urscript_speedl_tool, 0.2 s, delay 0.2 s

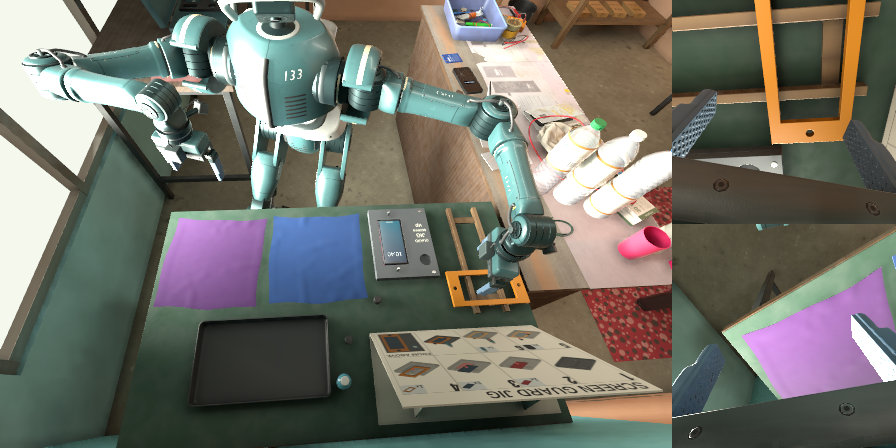R -327 618 498, 0 100 0, 97 0 -24, 110. L 399 713 278, 0 100 1, -23 1 -97, 110. Base. Camera 798, 3 87 49, 100 -4 0

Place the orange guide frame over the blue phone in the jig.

speedl(in_tool([0.000, 0.000, 0.000, 0.00, 0.00, 0.00]), a=5) # right
rq_move(0) # right
speedl(in_tool([0.053, 0.025, -0.002, 0.03, -0.02, -0.32]), a=5) # left
rq_move(0) # left
set_base([0.000, 0.000, 0.00])
